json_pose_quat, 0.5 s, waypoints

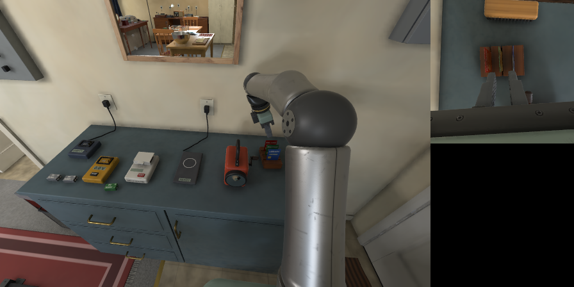R 612 -3 984, 3 -39 -92, -99 -14 2, 18. Base. Head 6 41. Camera 16 159 1428, 75 8 -66, 11 -99 0
{"arm": {"position": [0.612, -0.003, 0.984], "rotation": [0.141, 0.740, -0.641, 0.144], "gripper": 0.018}, "base": [0.000, 0.000, 0.000], "head": [0.106, 0.721]}

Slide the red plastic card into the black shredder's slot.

{"arm": {"position": [0.629, 0.014, 0.983], "rotation": [0.128, 0.730, -0.657, 0.138]}}
